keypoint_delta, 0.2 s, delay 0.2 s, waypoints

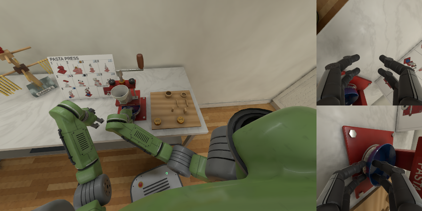R -181 590 363, -4 76 65, -4 -65 76, 13, tips 18 -15 147, 18 14 147, -18 14 147, -18 -15 147. L -377 554 311, -17 89 41, -76 -39 53, 45, tips 19 31 147, 18 -30 147, -18 -31 147, -18 30 147. Base. Camera 633, 0 81 59, 100 0 0

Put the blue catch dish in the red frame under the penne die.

R500499499501504494500498502t500498500i500503500m500503500r500498500 L500499501497498502504502497t500501500i500500500m500500500r500500500 B500500500
